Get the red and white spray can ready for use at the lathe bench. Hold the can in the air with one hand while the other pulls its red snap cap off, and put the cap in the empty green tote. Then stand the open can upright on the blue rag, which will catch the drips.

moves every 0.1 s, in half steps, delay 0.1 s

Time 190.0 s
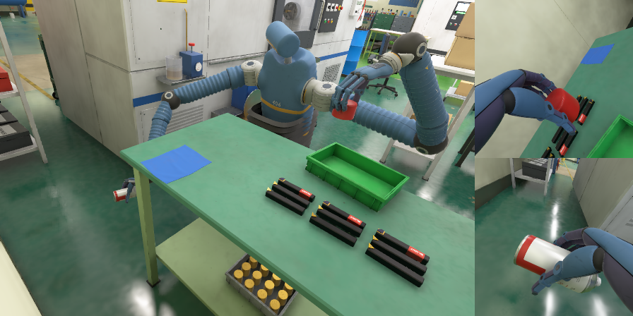C532 R357769546459588474447501585067t514500645i523584643m506580643r490579638e409649635 L585566441476596487588527540069t515498644i523414643m506414644r490419637e701607486

R501454502e520466493 L499452504e492462498
R501458502e521466491 L500456502e494462500
R503458503e521468491 L500456502e492462498
R503456505502500500500e520468493 L498456501e490462498
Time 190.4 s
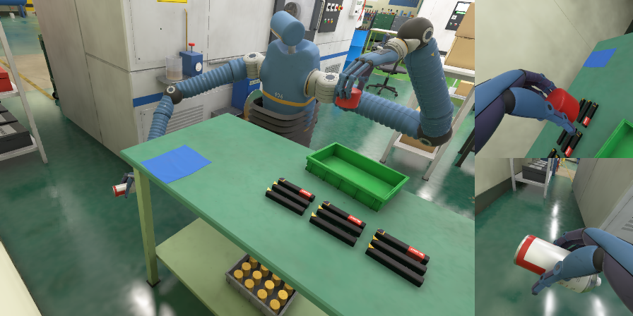C532 R357760546460588474447501585067t514500645i523584643m506580643r490579638e413640635 L585557441476596487588527540069t515498644i523414643m506414644r490419637e701598486

R501458504e520470493 L498458501e490464498
R501462504e521472491 L498460501e490468498
R503462503e520470493 L498460501e488470497
R503466503500500498500e521474491 L500464502500500498500e490470498
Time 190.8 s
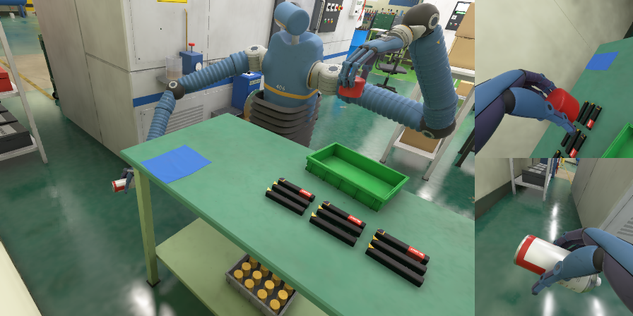C532 R357752547459588474447500585067t514500645i523584643m506580643r490579638e416633635 L585549440476596487588527540069t515498644i523414643m506414644r490419637e700590486

R505476505e526482488 L500476502e496472501
R503488505t502526502i498477496e521496489 L498486501
R503496505e512506493 L498494501e489504495
Re503512495 L498500501
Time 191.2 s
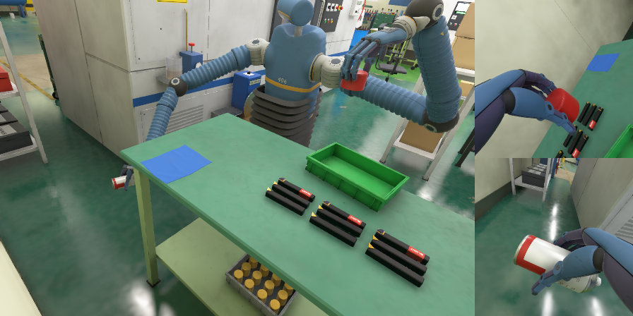C532 R358748548460588475447501585068t515499645i523584643m506581643r490579638e420627634 L585545440477597488588526540069t515498644i523414643m506414644r490419637e700583487

hold
hold
hold
E507498
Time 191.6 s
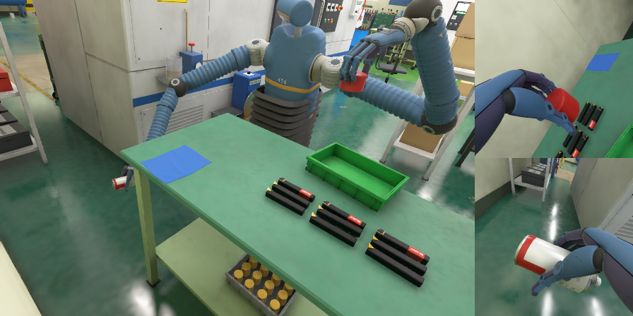C532 R358749548460588475447501585069t515499644i523584643m506581643r490580638e420628634 L584545440477597488588526540069t515498644i523414643m506414644r490419637e698585487

E529491
E561480
E592470
E612464
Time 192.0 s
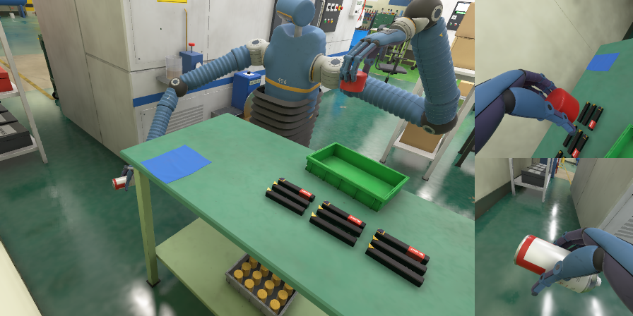C532 R358749548460588475447501585069t515499644i523584643m506581643r490580638e420628634 L584545440477597488588526540069t515498644i523414643m506414644r490419637e699585487

E615464
E599468
E568478
hold
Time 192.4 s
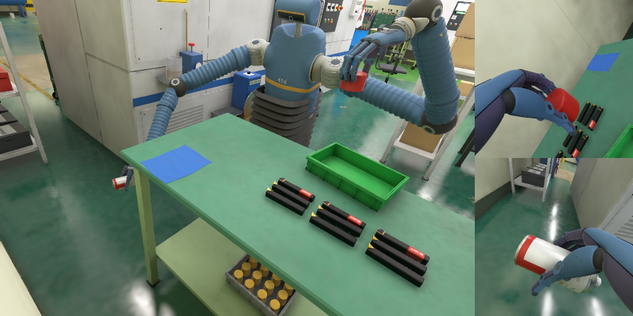C532 R358749548460588475447501585069t515499644i523584643m506581643r490580638e420628634 L584545440477597488588526540069t515498644i523414643m506414644r490419637e699585487

hold
hold
hold
hold
hold
